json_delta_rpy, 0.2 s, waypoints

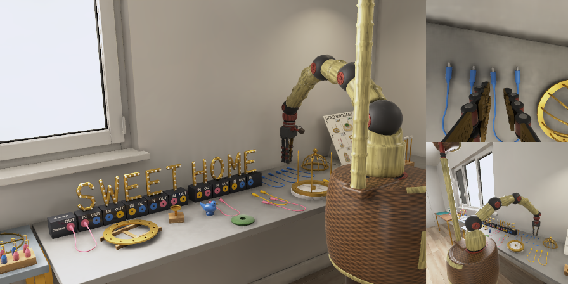R 767 -262 76, 4 1 -100, 19 -98 0, 22. Base. Camera -809 1232 671, 82 -53 -22, -55 -83 -3

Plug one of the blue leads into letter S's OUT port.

{"arm": {"position": {"x": 9.1, "y": 1.6, "z": -29.5}, "rotation": {"roll": -0.2, "pitch": -0.5, "yaw": 0.5}}}
